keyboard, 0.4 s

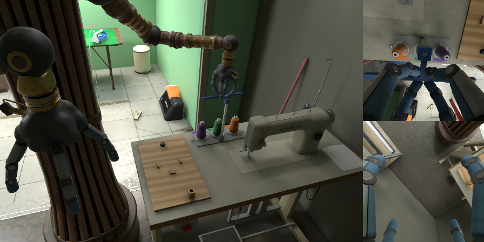R -253 457 418, 0 100 0, 90 0 45, 195, tips 0 -110 179, 109 0 179, 0 109 179, -109 0 179. L 243 727 1223, -2 100 -5, -40 -6 -91, 13, tips 0 16 178, 20 0 177, -1 -17 176, -18 -2 177. Base. Camera 1010, 2 60 80, 100 -3 0

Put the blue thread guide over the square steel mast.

L> r1 thumb 0 23 14 index 30 -2 19 middle -12 -12 6 ring -18 -14 11
